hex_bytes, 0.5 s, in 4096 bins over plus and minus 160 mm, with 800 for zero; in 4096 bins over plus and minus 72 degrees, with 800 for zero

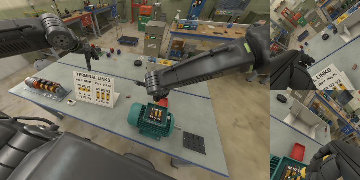R 115 391 280, -1 100 -5, 61 5 79, 21, tips 12 22 105, 17 53 105, 3 59 105, -10 51 102, -23 53 91. L -218 275 411, 0 100 0, -12 0 -99, 81, tips 13 10 103, 18 -89 104, 3 -90 105, -11 -90 102, -24 -88 86. Base. Camera 801, 0 77 64, 100 0 0

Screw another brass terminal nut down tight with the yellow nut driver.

7CA7BD7ED7E97B01E8EBF80080080080080080080080080080080080080080080080E8037FC800800800000800800800800800800800800800800800800800800800800800800
